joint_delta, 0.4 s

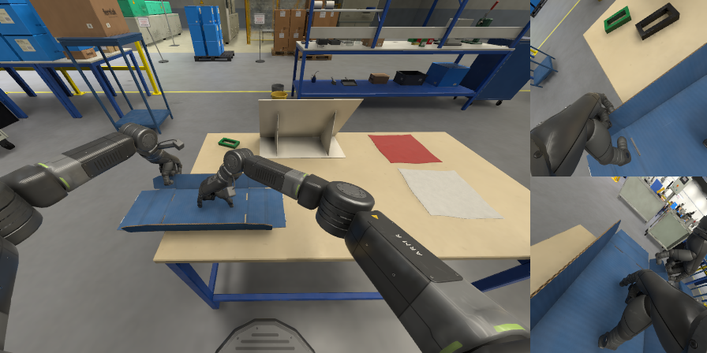R joints 77 -7 -79 51 93 -58 -42, 510 183 14, 0 2 -100, -2 100 2, 70, tips 16 -13 122, 16 100 125, 6 44 74, -10 40 66, -21 39 59. L joints 89 47 -90 67 81 -68 22, 598 348 44, -33 0 -95, -94 -1 33, 27, tips 16 -19 107, 16 -78 108, 6 -43 74, -10 -40 67, -21 -39 60. Torso joints 242. Base. Head 0 39. Camera 120 0 534, 72 0 -70, 0 -100 0

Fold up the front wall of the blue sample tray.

R488497490491491508498485t501506501i499491502m500500500r500500500l500500500 L513567481620469527565495t499500500i501511496m500500501r500500499l500500499 T499 B500500500
